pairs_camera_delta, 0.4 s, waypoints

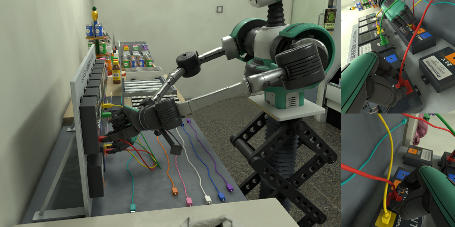R -214 129 1178, -84 55 0, 22 33 -92, 2, tips 17 36 124, 17 60 126, 6 45 63, -10 43 56, -22 42 51. L -176 66 908, -90 42 10, 3 28 -96, 2, tips 17 -35 124, 16 -59 126, 7 -45 63, -10 -43 56, -22 -42 51. Base. Camera 1336, -1 -95 -32

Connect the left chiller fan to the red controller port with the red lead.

R: position x=+2 y=+0 z=+0 rotation rx=-0.2 ry=+0.8 rz=+0.5 grip=+4 thumb thumb_x=+0 thumb_y=-3 thumb_z=+0 index index_x=+0 index_y=+3 index_z=+0 middle middle_x=+0 middle_y=+0 middle_z=-1 ring ring_x=+0 ring_y=+0 ring_z=+0 little little_x=+1 little_y=+0 little_z=+0 | L: position x=+1 y=+0 z=+0 rotation rx=-0.1 ry=-0.3 rz=+0.2 grip=+4 thumb thumb_x=+0 thumb_y=+3 thumb_z=+0 index index_x=+1 index_y=-3 index_z=+0 middle middle_x=+0 middle_y=+0 middle_z=+0 ring ring_x=+0 ring_y=+0 ring_z=+0 little little_x=+0 little_y=+0 little_z=+0 | base forward=+0 left=+0 turn_left=+0.0
